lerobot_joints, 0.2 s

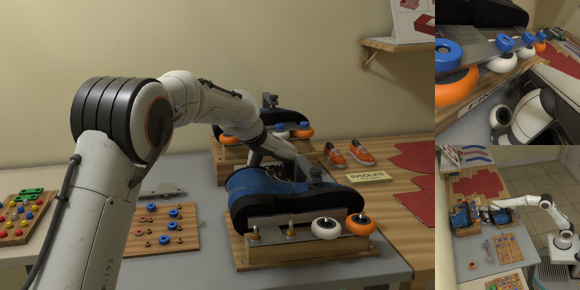R joints 11 32 79 -40 44 47, 795 -184 21, 11 9 -99, 65 -76 0, 63, tips 22 8 177, 22 124 178, 9 61 105, -14 57 94, -30 56 84. Torso joints 318. Base. Camera -110 -239 516, 90 20 -38, 19 -98 -5
{"j1.pos": 11.2, "j2.pos": 31.7, "j3.pos": 79.4, "j4.pos": -39.5, "j5.pos": 44.0, "j6.pos": 47.5, "grip.pos": 46, "thumb_x.pos": 21.6, "thumb_y.pos": 8.4, "thumb_z.pos": 176.6, "index_x.pos": 21.5, "index_y.pos": 123.8, "index_z.pos": 178.3, "middle_x.pos": 8.5, "middle_y.pos": 61.4, "middle_z.pos": 105.0, "ring_x.pos": -14.2, "ring_y.pos": 57.4, "ring_z.pos": 93.8, "little_x.pos": -30.2, "little_y.pos": 55.7, "little_z.pos": 84.4, "t1.pos": 318.0, "forward.pos": 0.0, "left.pos": 0.0, "turn_left.pos": 0.0}

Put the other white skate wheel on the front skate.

{"j1.pos": 11.1, "j2.pos": 31.7, "j3.pos": 79.6, "j4.pos": -39.7, "j5.pos": 43.8, "j6.pos": 47.7, "grip.pos": 41, "thumb_x.pos": 21.6, "thumb_y.pos": 12.7, "thumb_z.pos": 176.6, "index_x.pos": 21.5, "index_y.pos": 119.7, "index_z.pos": 178.3, "middle_x.pos": 8.3, "middle_y.pos": 61.7, "middle_z.pos": 104.7, "ring_x.pos": -14.2, "ring_y.pos": 57.4, "ring_z.pos": 93.8, "little_x.pos": -30.5, "little_y.pos": 55.7, "little_z.pos": 83.7, "t1.pos": 318.0, "forward.pos": 0.0, "left.pos": 0.0, "turn_left.pos": 0.0}
